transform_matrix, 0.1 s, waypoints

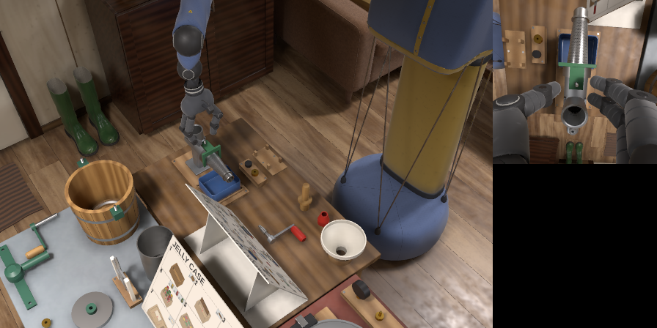R 847 -264 228, 0 14 -99, 100 -9 -1, 44, tips 0 -34 177, 15 33 178, -15 32 178. Base. Camera 1586 859 1621, -41 -51 -76, -75 66 -3
matrix: 0.092 0.996 0.004 0.847 0.985 -0.091 0.143 -0.264 0.143 -0.010 -0.990 0.228; gripper: 0.044; thumb: 0.000 -0.034 0.177; index: 0.015 0.033 0.178; middle: -0.015 0.032 0.178
base: 0.000 0.000 0.000

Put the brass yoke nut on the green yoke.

matrix: 0.091 0.996 0.004 0.847 0.987 -0.091 0.135 -0.265 0.134 -0.009 -0.991 0.232; gripper: 0.045; index: 0.015 0.034 0.178
base: -0.001 0.000 0.000
